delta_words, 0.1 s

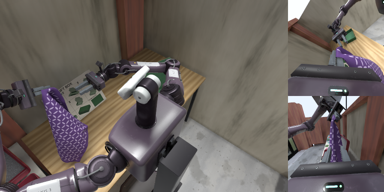R -317 724 632, -70 0 -71, -71 0 70, 30. L -416 622 550, 57 42 71, 28 71 -65, 2. Base. Camera 2073, 1 77 64, 100 -1 0

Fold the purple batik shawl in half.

R left 20 up 7 near 19 ccw 1 L left 1 tipaway 0 close 2
